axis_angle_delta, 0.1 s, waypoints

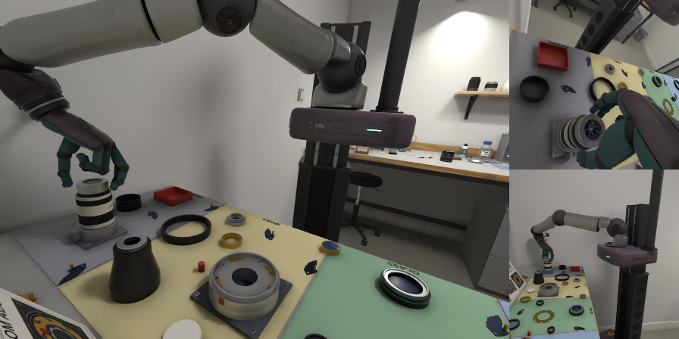R 402 -452 119, 7 -9 -99, -63 77 -11, 62, tips 15 9 124, 23 85 126, 6 86 126, -10 40 66, -21 39 60. Base. Camera 727 -28 281, -93 -26 -26, -28 96 6

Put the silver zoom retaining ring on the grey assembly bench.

position: 0.0 0.1 0.0; rotation: 0.10 -0.05 -0.99 3.9; gripper: 6.1; thumb: 0.0 0.0 0.0; index: 0.0 0.0 0.0; middle: 0.0 0.0 0.0; ring: 0.0 0.0 0.0; little: 0.0 0.0 0.0
base: 0.0 0.0 0.0
